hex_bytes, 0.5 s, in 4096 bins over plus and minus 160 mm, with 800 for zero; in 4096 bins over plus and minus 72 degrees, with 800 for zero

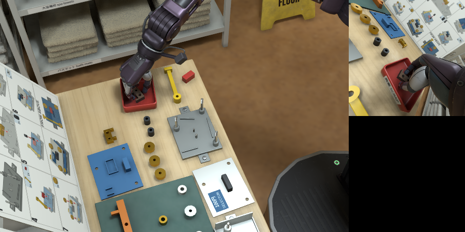R -123 1055 832, -1 100 0, -82 0 -57, 13, tips 13 21 104, 13 57 105, 5 37 57, -8 35 51, -18 33 46. Base. Camera 1923, -2 81 58, 100 3 0

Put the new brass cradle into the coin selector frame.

8A795863B802803852D288008008008008008008007FC8227FE7FB81F7FC807823800800800
